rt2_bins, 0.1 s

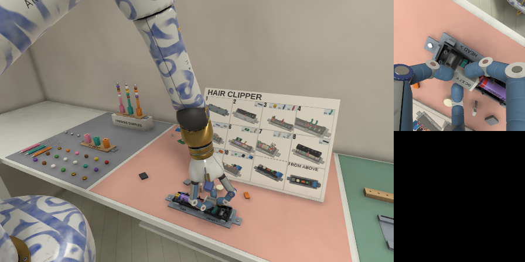R 475 -148 40, 1 -22 -98, 1 98 -22, 21, tips 0 -17 130, 18 6 132, -18 7 132. Base. Camera 68 -306 467, 80 40 -44, 44 -90 -2

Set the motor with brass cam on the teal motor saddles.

0 128 128 125 128 128 128 243 128 128 128 128 128 128 128 128 128 128 128 128
